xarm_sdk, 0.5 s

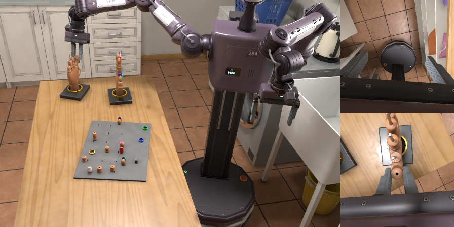R 1 -790 1052, 31 -2 -95, -8 -100 0, 20. L 538 61 1184, 0 0 -100, 0 -100 0, 110. Base. Camera 1448 -215 1829, -81 -5 -59, -11 99 6
right.set_servo_cartesian([1.1, -789.5, 1051.9, -180.0, -17.9, -4.4])
right.set_gripper_position(158)
left.set_servo_cartesian([537.9, 61.0, 1184.2, -179.9, 0.1, 0.0])
left.set_gripper_position(850)
base.move(0.0, 0.0, 0.0)

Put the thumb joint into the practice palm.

right.set_servo_cartesian([1.3, -789.2, 1034.2, -180.0, -17.9, -4.4])
right.set_gripper_position(1)
left.set_servo_cartesian([537.8, 60.7, 1184.3, -179.9, 0.0, 0.0])
